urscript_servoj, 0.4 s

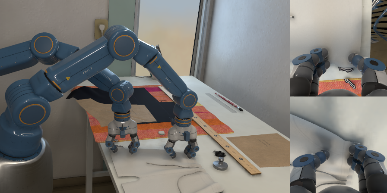R joints 29 37 -21 85 -3 42 3, 409 -543 874, 4 -3 -100, 70 -71 5, 37, tips 0 -30 115, 15 30 117, -15 30 117. L joints -49 79 20 64 -38 58 26, 317 -347 875, 5 -6 -100, -57 82 -8, 39, tips 0 31 115, 15 -30 118, -15 -30 118. Torso joints 160. Camera -661 -902 1466, 85 42 -32, 46 -88 7
servoj([0.5032, 0.6478, -0.3613, 1.4919, -0.0461, 0.7389, 0.0501]) # right
rq_move(172) # right
set_thumb([0.000, -0.030, 0.115]) # right
set_index([0.015, 0.030, 0.117]) # right
set_middle([-0.015, 0.030, 0.117]) # right
servoj([-0.8563, 1.3780, 0.3561, 1.1163, -0.6637, 1.0100, 0.4561]) # left
rq_move(168) # left
set_thumb([0.000, 0.031, 0.115]) # left
set_index([0.015, -0.030, 0.118]) # left
set_middle([-0.015, -0.030, 0.118]) # left
set_torso([0.160])

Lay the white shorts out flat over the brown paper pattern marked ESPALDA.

servoj([0.4982, 0.6410, -0.3652, 1.5255, -0.0497, 0.7070, 0.0537]) # right
rq_move(197) # right
set_thumb([0.000, -0.024, 0.116]) # right
set_index([0.015, 0.024, 0.117]) # right
set_middle([-0.015, 0.023, 0.117]) # right
servoj([-0.8625, 1.4088, 0.3551, 1.0671, -0.6651, 1.0148, 0.4428]) # left
rq_move(198) # left
set_thumb([0.000, 0.026, 0.116]) # left
set_index([0.015, -0.021, 0.118]) # left
set_middle([-0.015, -0.021, 0.118]) # left
